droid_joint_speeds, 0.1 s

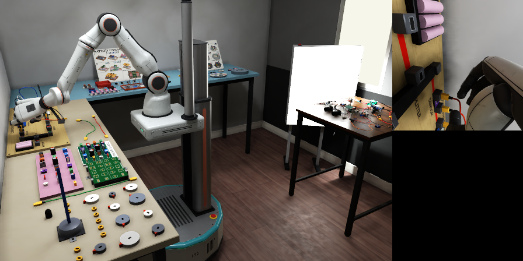R joints 4 29 116 62 -42 -85, 706 -203 930, 17 -80 -58, 98 19 3, 15, tips 24 41 155, 24 93 157, 9 62 106, -14 57 94, -30 55 85. Torso joints 529. Base. Camera 606 1561 1516, -41 -82 -39, -89 45 -2

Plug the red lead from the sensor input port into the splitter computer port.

[0.31, -0.41, 0.53, -1.52, 0.29, 0.69, 0.89, 0.000, 0.000, 0.000, 0.000, 0.000, 0.000, 0.000, 0.000, 0.000, 0.000, 0.000, 0.000, 0.000, 0.000, 0.000, -0.001, 0.000, 0.000, 0.00]
